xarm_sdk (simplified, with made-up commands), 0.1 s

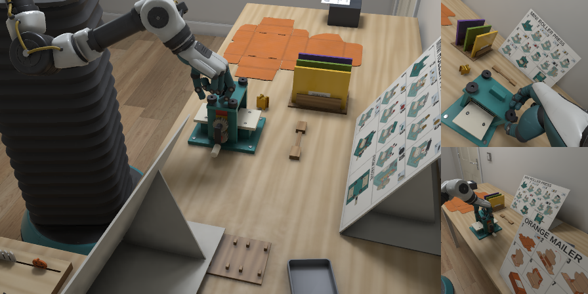R 493 -398 140, 0 1 -100, 98 -21 0, 31, tips 15 24 125, 24 69 125, 6 71 125, -10 40 66, -22 39 59. Base. Camera 521 -1348 720, -1 79 -61, 100 0 -1
arm.set_servo_cartesian([493.2, -398.3, 139.6, -179.8, -0.6, 78.0])
arm.set_gripper_position(272)
arm.move_thumb(14.8, 24.4, 124.5)
arm.move_index(23.5, 69.4, 125.3)
arm.move_middle(6.2, 70.9, 125.3)
arm.move_ring(-10.0, 40.0, 66.0)
arm.move_little(-21.5, 38.5, 59.1)
base.move(0.0, 0.0, 0.0)

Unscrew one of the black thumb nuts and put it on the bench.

arm.set_servo_cartesian([493.2, -398.2, 139.2, -179.7, 0.1, 53.0])
arm.set_gripper_position(266)
arm.move_thumb(14.7, 24.5, 124.5)
arm.move_index(23.6, 69.3, 125.8)
arm.move_middle(6.2, 70.3, 125.0)
arm.move_ring(-10.2, 39.7, 66.1)
arm.move_little(-21.2, 38.6, 59.2)
